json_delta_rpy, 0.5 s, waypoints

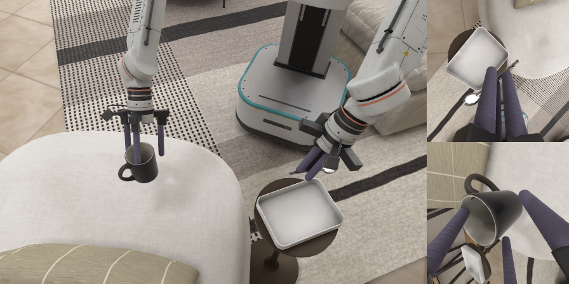R 874 -262 605, 57 25 -78, -2 -95 -32, 93. L 815 164 720, 26 -25 -93, 17 -94 29, 13. Camera 1252 132 1351, -54 -25 -80, -42 91 0

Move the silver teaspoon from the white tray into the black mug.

{"right": {"position": {"x": -21.7, "y": 160.9, "z": 26.3}, "rotation": {"roll": -1.4, "pitch": 1.5, "yaw": 30.8}, "grip": 0.61}, "left": {"position": {"x": 11.5, "y": -82.9, "z": 61.9}, "rotation": {"roll": -23.3, "pitch": -18.1, "yaw": -15.7}, "grip": 0.09}}
